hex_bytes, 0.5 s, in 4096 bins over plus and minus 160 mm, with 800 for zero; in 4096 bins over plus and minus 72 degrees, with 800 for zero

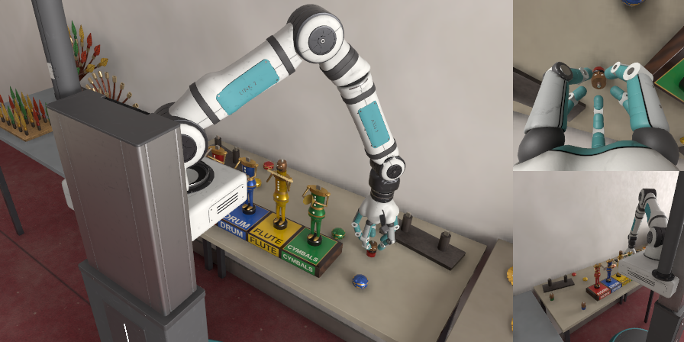R 329 850 981, 0 100 0, -50 0 87, 42, tips 0 -29 147, 28 -9 147, 17 23 147, -17 24 147, -28 -9 147. Base. Camera 905, 0 53 85, 100 0 0

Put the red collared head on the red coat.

8048048BD8008027F8ECA80087080079E82A8027B179E8038397A380286281C802800800800
